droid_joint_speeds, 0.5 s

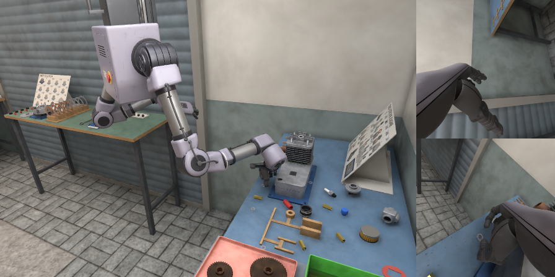R joints 0 21 92 55 -71 -62, 430 -299 17, 2 4 -100, 54 84 5, 15, tips 16 26 108, 23 67 109, 5 43 74, -11 40 66, -27 37 60. L joints -30 12 139 158 60 165, 344 282 169, 24 63 -74, -96 26 -8, 96, tips 15 12 123, 26 -105 124, 5 -106 125, -16 -106 122, -40 -102 103. Torso joints 541. Base. Camera -258 -1063 707, 44 80 -42, 86 -50 -6

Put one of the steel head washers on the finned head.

[0.04, -0.04, -0.16, 0.00, 0.04, -0.10, 0.85, 0.000, 0.000, 0.000, 0.000, 0.000, 0.000, 0.000, 0.000, 0.000, 0.000, 0.000, 0.000, 0.000, 0.000, 0.000, 0.00, 0.00, 0.00, 0.00, 0.00, 0.00, 0.00, 0.000, 0.000, 0.000, 0.000, 0.000, 0.000, 0.000, 0.000, 0.000, 0.000, 0.000, 0.000, 0.000, 0.000, 0.000, 0.000, 0.000, 0.000, 0.000]
